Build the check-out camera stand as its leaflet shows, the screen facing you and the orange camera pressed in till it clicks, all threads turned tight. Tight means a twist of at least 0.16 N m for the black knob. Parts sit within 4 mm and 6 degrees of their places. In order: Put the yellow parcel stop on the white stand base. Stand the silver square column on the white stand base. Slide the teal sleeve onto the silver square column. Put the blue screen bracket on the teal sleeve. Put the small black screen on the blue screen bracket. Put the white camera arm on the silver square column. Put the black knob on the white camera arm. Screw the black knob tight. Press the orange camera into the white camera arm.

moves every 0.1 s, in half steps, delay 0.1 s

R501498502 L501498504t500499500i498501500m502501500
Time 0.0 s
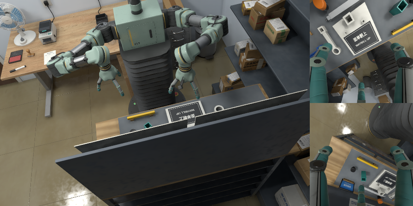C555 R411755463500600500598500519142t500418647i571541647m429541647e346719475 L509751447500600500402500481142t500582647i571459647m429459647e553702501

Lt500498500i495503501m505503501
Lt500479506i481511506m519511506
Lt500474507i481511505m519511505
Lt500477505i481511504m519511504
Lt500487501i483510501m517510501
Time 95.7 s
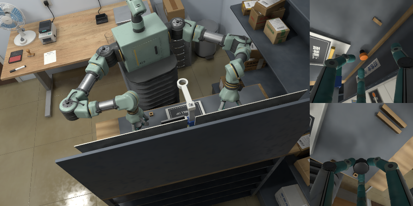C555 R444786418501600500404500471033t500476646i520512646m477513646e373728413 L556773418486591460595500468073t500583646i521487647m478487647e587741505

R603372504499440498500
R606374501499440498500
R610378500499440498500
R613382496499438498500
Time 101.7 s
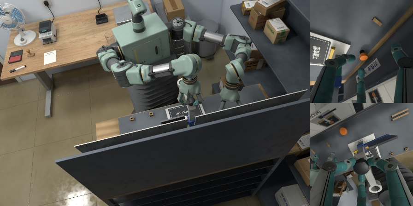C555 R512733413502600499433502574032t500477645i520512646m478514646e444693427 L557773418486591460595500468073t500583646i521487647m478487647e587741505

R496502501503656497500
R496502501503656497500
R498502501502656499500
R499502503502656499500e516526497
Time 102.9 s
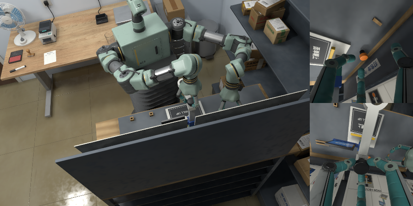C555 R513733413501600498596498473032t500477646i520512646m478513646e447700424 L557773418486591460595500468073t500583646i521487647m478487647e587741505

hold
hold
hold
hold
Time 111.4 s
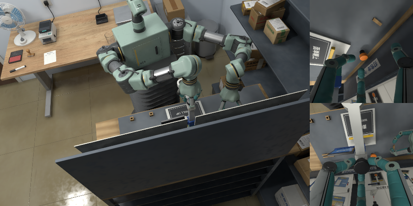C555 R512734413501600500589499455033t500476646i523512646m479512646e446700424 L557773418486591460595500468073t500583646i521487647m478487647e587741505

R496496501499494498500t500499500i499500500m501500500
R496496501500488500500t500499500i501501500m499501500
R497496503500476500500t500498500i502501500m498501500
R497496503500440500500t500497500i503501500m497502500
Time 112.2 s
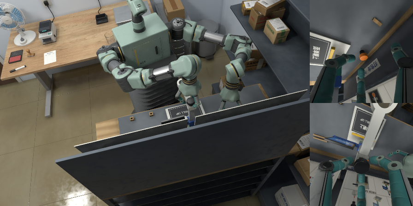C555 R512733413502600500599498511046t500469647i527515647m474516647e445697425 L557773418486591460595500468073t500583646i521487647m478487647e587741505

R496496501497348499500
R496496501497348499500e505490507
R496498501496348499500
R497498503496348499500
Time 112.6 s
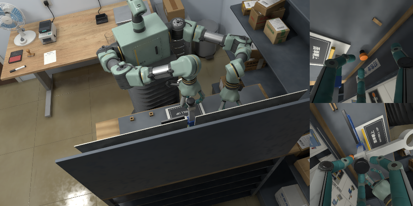C555 R512733413502600501558498582046t500469647i527516647m473516647e444694426 L557773418486591460595500468073t500583646i521487647m478487647e587741505

R497498503496348499500
R497498503496348501500
R496498501496348501500
R496496501496348499500
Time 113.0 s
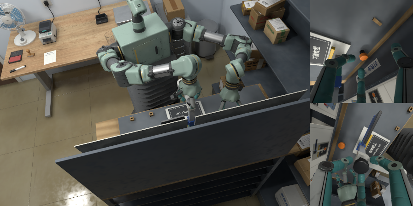C555 R512733413501600500467500594046t500469647i527516647m473516647e444691427 L557773418486591460595500468073t500583646i521487647m478487647e587741505

R496496501497348499500
R494498502497348499500
R494498502498348501500
R496498501496348501500e506500506
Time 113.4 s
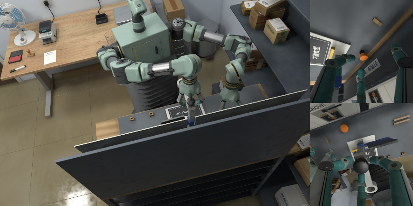C555 R512733413502600500407501538046t500469647i527516647m473516647e443689428 L557773418486591460595500468073t500583646i521487647m478487647e587741505

R497498503496346499500
R497498503496346499500
R496498501497348499500
R494498502498348501500
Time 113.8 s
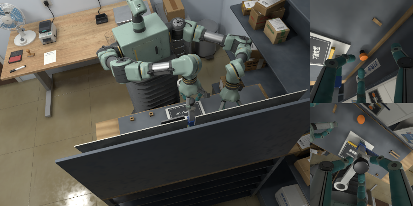C555 R512733413502600499406501465046t500469647i527516647m473516647e443688429 L557773418486591460595500468073t500583646i521487647m478487647e587741505

R496498501497348499500
R497498503496348499500
R497498503496352499500
R496498501496372499500
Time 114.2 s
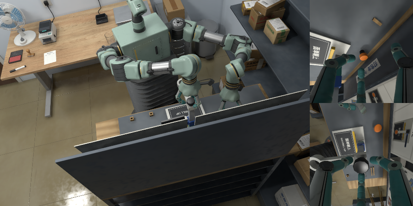C555 R512733413502600499464500407046t500469647i527516647m473516647e443687429 L557773418486591460595500468073t500583646i521487647m478487647e587741505

R494498502498398501500
R494498502500436500500
hold
hold
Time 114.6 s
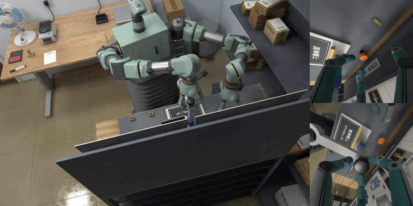C555 R512733413502600500518499402046t500469647i527516647m473516647e442686430 L557773418486591460595500468073t500583646i521487647m478487647e587741505

hold
hold
R497498503500502500500t500504500i496498500m504498500
R496498501500506500500t500505500i495497500m505497500
R496498501500510500500t500505500
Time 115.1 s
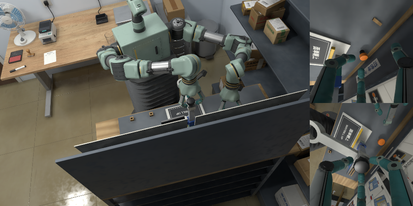C555 R512733413503600500520499402043t500471647i526515647m475515647e442686430 L557773418486591460595500468073t500583646i521487647m478487647e587741505

R496498501500516500500t500505500i495497500m505497500
R496498501500526500500t500501500i499500500m505497500
R497498503500542500500t500502499i497499499m502499499
R497498503502574499500t500509497i488493495m510493495
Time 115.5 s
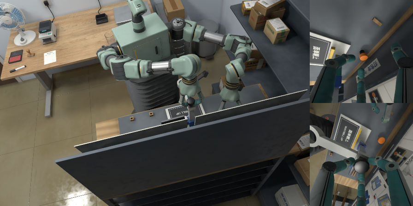C555 R512733413502600500510499401036t500474647i524513647m479513647e443686430 L557773418486591460595500468073t500583646i521487647m478487647e587741505

R497498503502608499500t500516493i480489490m517489490e507514495
R496498501504632499500i480489490m517489491
R494498502504644499500
R494496502504648499500
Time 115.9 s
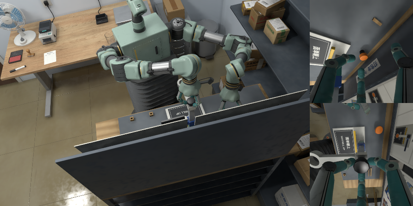C555 R512733413502600500445501416033t500475646i522513646m480512646e443687429 L557773418486591460595500468073t500583646i521487647m478487647e587741505

R494496502504648501500t500516493i479488489m519487489
R496496501504648501500t500518492i476487487m521486488
R496498501504648501500t500520491i474485485m523485486
R496498501502650499500
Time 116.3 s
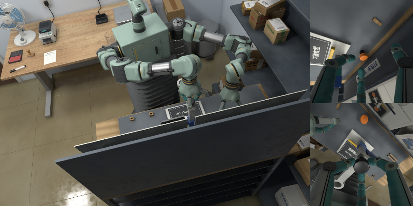C555 R512733413502600500404502473033t500475646i522512646m480512646e443688429 L557773418486591460595500468073t500583646i521487647m478487647e587741505

R494498502502650499500e509516495
R494496502502650499500
R495496504504648499500
R494496502504648499500
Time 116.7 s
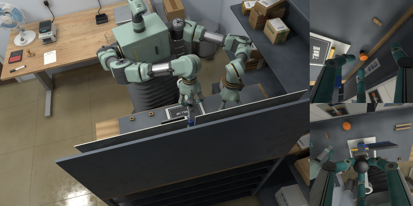C555 R512733413502600500421502561032t500475646i521512646m480512646e443690428 L557773418486591460595500468073t500583646i521487647m478487647e587741505

R494496502504648499500
R494498502504648501500 L496496501
R494498502504648501500e511520494
R495498504504648501500
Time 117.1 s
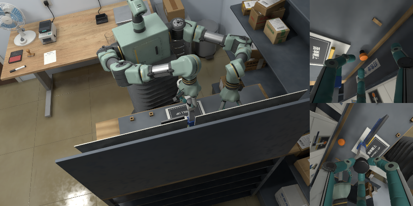C555 R512733413502600500481501598032t500475646i521512646m480512646e443691427 L557773418486591460595500468073t500583646i521487647m478487647e587741505

R495496504504648499500
R494498502504650499500
R494496502504650499500
R494496502504648499500
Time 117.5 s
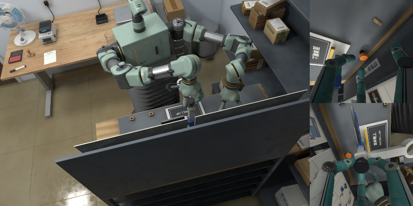C555 R512733413503600500567498574032t500476646i521513646m480512646e444695425 L557773418486591460595500468073t500583646i521487647m478487647e587741505

R495496504504648499500
R495496504504648499500e513524495
R494496502504646499500
R494498502504626499500
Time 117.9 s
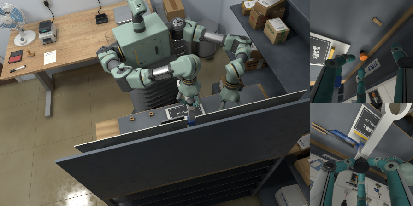C555 R512733413503600500599497511032t500476646i521513646m480512646e444696424 L557773418486591460595500468073t500583646i521487647m478487647e587741505

R494498502502600499500
R495496504502562499500
Rt500518492i478486488m521486488
Rt500520491i476484486m523484486
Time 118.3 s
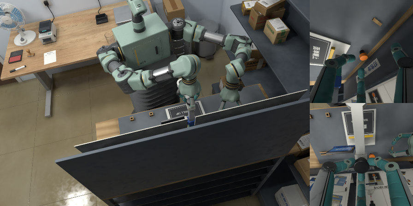C555 R512733413503600499591497459032t500476646i521513646m480512646e445699424 L557773418486591460595500468073t500583646i521487647m478487647e587741505

R496496501500504500500t500515494i482488491m517488491
Rt500514494i483489491m516488491
hold
Ri482489491
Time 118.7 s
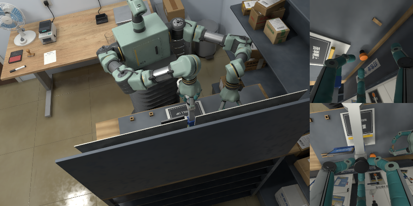C555 R512733413503600500590498456033t500475646i522512647m480512646e445699424 L557773418486591460595500468073t500583646i521487647m478487647e587741505

R494498502500498500500t500508497i491494496m508494496
R494498502500494500500t500501500i499500500m501500500
R494498502500490500500t500499500i501501500m499501500
R496498501500486500500t500497500i502501500m498501500
R496498501498460501500t500496500i503501500m497501500
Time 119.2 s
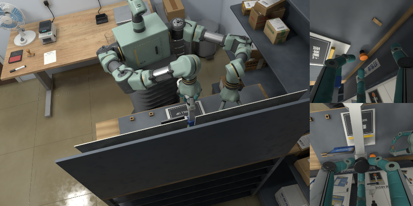C555 R512733413503600500591498459037t500474647i524514647m478513647e445699424 L557773418486591460595500468073t500583646i521487647m478487647e587741505

R496498501498418501500t500495500i504501500m495502500
R497498503497380499500t500497500
R497498503497358499500
R497498503496352499500
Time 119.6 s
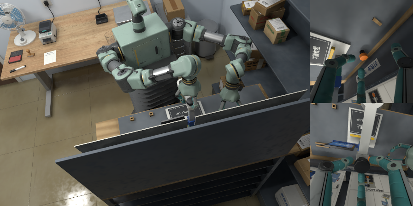C555 R512733413503600500600497503045t500469647i527515647m474515647e444697425 L557773418486591460595500468073t500583646i521487647m478487647e587741505

R496498501496348501500
R496498501496348501500
R496498501496348501500e505492507
R495498504497348499500
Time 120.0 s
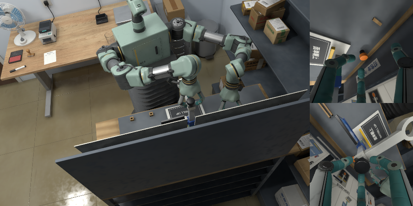C555 R512733413502600500572498569046t500469647i528515647m473515647e444694426 L557773418486591460595500468073t500583646i521487647m478487647e587741505

R494498502497348499500
R494498502496348499500
R496498501496348499500
R497498503496346499500
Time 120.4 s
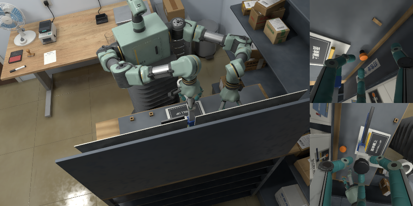C555 R512733413502600500496500600046t500469647i528515647m473515647e443692426 L557773418486591460595500468073t500583646i521487647m478487647e587741505

R497496503496346501500
R497496503496348501500
R496498501496348501500
R496498501497348499500
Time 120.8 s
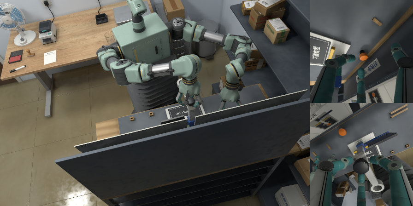C555 R512733413502600500422501563046t500469647i528515647m473515647e443690428 L557773418486591460595500468073t500583646i521487647m478487647e587741505

R496498501497348499500
R494498502497348499500e505502502
R494498502496348499500
R494498502496346499500
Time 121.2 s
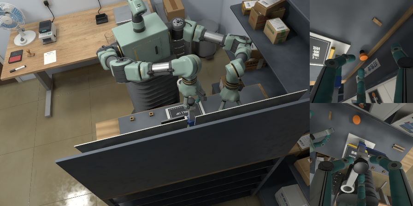C555 R512733413502600500401502484046t500469647i528515647m473515647e443688429 L557773418486591460595500468073t500583646i521487647m478487647e587741505

R496498501496346501500
R496498501496346501500
R497498503496348501500
R497498503497360499500
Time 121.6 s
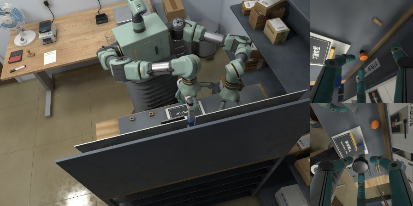C555 R512733413502600499448500415046t500469647i528515647m473515647e443687429 L557773418486591460595500468073t500583646i521487647m478487647e587741505

R496498501498384501500
R496498501500418500500
R496496501500454500500
hold
